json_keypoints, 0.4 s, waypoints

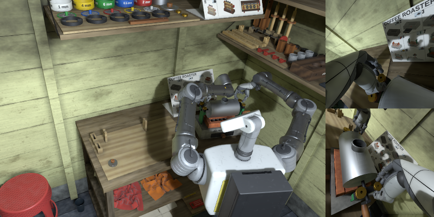R 773 -312 230, 0 0 -100, 64 77 0, 28, tips 15 28 134, 26 72 135, 7 73 135, -11 43 71. L 738 -29 230, 0 0 -100, -48 -88 0, 28, tips 15 -28 134, 25 -72 135, 7 -73 135, -11 -43 71. Base. Camera -679 480 1202, 81 -14 -58, -12 -99 7
{"right": {"points": [772.7, -311.4, 349.6, 757.1, -330.2, 229.6, 788.3, -293.2, 229.5], "thumb": [14.8, 27.9, 134.3], "index": [25.8, 72.4, 135.5], "middle": [7.1, 72.7, 135.4], "ring": [-11.1, 43.3, 71.3]}, "left": {"points": [738.2, -29.8, 350.2, 726.9, -50.6, 230.1, 750.0, -8.1, 230.3], "thumb": [14.8, -27.9, 134.1], "index": [25.3, -72.4, 135.0], "middle": [7.0, -72.8, 134.9], "ring": [-10.9, -43.1, 71.4]}, "base": [0.0, 0.0, 0.000]}

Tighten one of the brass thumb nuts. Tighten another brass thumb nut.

{"right": {"points": [772.9, -311.8, 349.4, 761.1, -326.0, 229.4, 784.6, -298.0, 229.4], "thumb": [16.1, 34.6, 134.3], "index": [25.8, 66.1, 135.5], "middle": [7.1, 66.3, 135.5], "ring": [-11.1, 43.3, 71.4]}, "left": {"points": [738.5, -30.1, 350.0, 729.2, -47.0, 229.9, 748.1, -12.2, 230.1], "thumb": [15.9, -33.1, 134.1], "index": [25.3, -69.4, 135.0], "middle": [7.0, -68.8, 134.9], "ring": [-11.0, -43.1, 71.5]}, "base": [-0.1, 0.1, 0.000]}
